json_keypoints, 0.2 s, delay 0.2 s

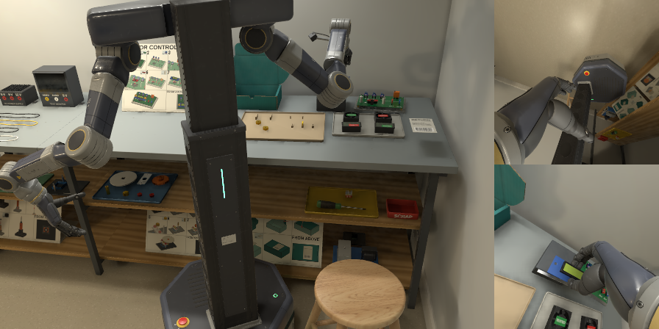R 299 -607 962, 0 1 -100, 84 -54 -1, 26, tips 14 25 125, 24 66 125, 6 67 126, -10 43 56, -22 42 51. L 25 425 748, 26 -89 -38, 48 -23 85, 96, tips 15 12 123, 21 -106 124, 4 -106 125, -13 -107 122, -28 -104 102. Base. Camera -1228 220 1545, 83 -24 -50, -30 -95 -6
{"right": {"points": [299.8, -607.9, 1081.6, 279.8, -593.9, 961.8, 318.8, -619.1, 961.4], "thumb": [14.0, 25.3, 124.7], "index": [23.7, 66.0, 125.1], "middle": [6.4, 67.4, 125.6], "ring": [-10.0, 43.3, 55.7], "little": [-21.8, 42.0, 50.8]}, "left": {"points": [-5.9, 531.6, 794.0, 52.9, 412.0, 797.5, -2.3, 438.2, 698.9], "thumb": [15.0, 12.0, 123.1], "index": [21.1, -105.7, 124.2], "middle": [4.0, -106.2, 125.3], "ring": [-12.5, -106.9, 121.5], "little": [-28.1, -104.4, 102.2]}, "base": [0.0, 0.0, 0.000]}

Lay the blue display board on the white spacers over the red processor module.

{"right": {"points": [277.3, -718.9, 1072.4, 265.1, -709.3, 952.3, 291.0, -727.8, 952.4], "thumb": [16.0, 41.0, 120.7], "index": [22.9, 60.5, 123.7], "middle": [6.4, 59.5, 123.2], "ring": [-10.1, 43.6, 55.5], "little": [-21.1, 41.1, 51.4]}, "left": {"points": [-5.9, 531.5, 794.1, 52.9, 412.0, 797.4, -2.4, 438.3, 698.9]}, "base": [0.0, 0.0, 0.001]}
